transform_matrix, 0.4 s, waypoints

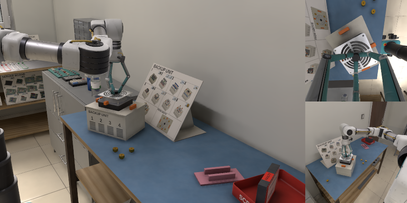R 544 -141 1018, -1 2 -100, -86 51 2, 20, tips 0 -16 198, 14 8 198, -15 8 199. Base. Camera -37 -1368 1463, 51 79 -35, 84 -54 1
matrix: -0.515 -0.857 -0.011 0.544 -0.857 0.514 0.019 -0.141 -0.011 0.019 -1.000 1.018; gripper: 0.020; thumb: 0.000 -0.016 0.198; index: 0.014 0.008 0.198; middle: -0.015 0.008 0.199
base: 0.000 0.000 0.000

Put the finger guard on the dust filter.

matrix: -0.516 -0.857 -0.010 0.545 -0.857 0.515 0.020 -0.141 -0.012 0.019 -1.000 1.013; gripper: 0.006; thumb: 0.000 0.001 0.193; index: -0.008 -0.004 0.189; middle: 0.009 -0.007 0.188
